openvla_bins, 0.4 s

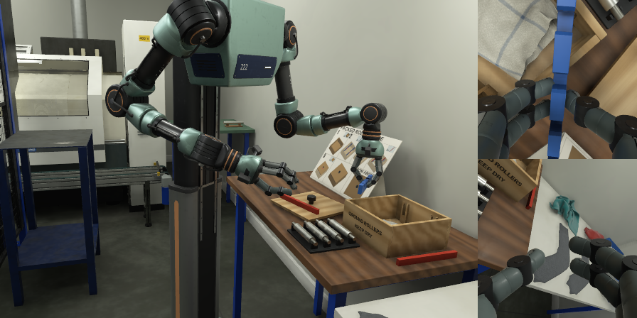R 132 73 959, 91 41 -3, 26 -62 -74, 22, tips 0 -20 145, 12 19 146, -12 19 146. L 435 79 1259, -5 98 17, -89 -12 44, 5, tips 0 13 144, 12 -9 147, -12 -10 146. Base. Camera 525, 3 -97 -24

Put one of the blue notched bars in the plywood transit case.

128 128 128 128 128 128 45 128 128 128 128 128 128 128 128 128 170 149 54 131 219 149 0 128 128 128 128 128 128 128 128 128 128 128 128
